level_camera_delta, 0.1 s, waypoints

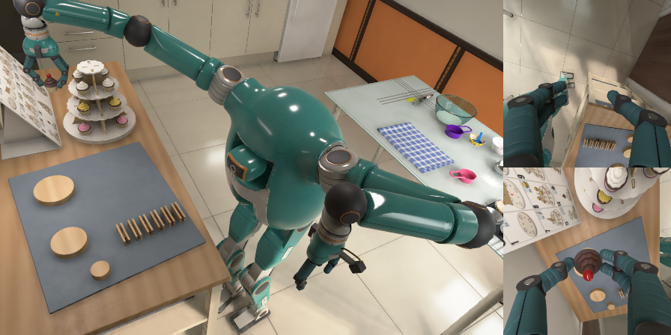R -531 675 1004, 0 100 0, 97 1 22, 36, tips 0 -27 145, 12 26 146, -12 26 146. L 228 697 419, 1 100 -1, -74 0 -67, 60, tips 0 39 145, 12 -38 147, -12 -38 146. Base. Camera 981, 9 69 72, 99 -13 0

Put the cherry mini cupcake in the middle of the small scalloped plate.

R500499500500500500485t500502499i500499500m500498500 L500499501500500500500t500501500i500501500m500500500 B492491438
